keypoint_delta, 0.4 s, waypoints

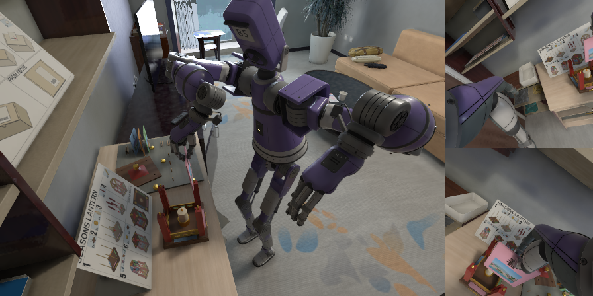R -143 524 601, 1 100 -3, -97 0 -26, 0, tips 15 41 124, 21 56 125, 3 55 125, -10 40 66. L 180 431 334, 0 100 0, 86 0 51, 96, tips 15 12 123, 21 -106 124, 4 -106 125, -13 -107 122. Base. Camera 893, -3 63 77, 100 4 0

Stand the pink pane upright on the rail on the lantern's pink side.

R514559485501499498501499498t500507497i500496499m501497499r500500500 L500499500500500500500500500 B500500500
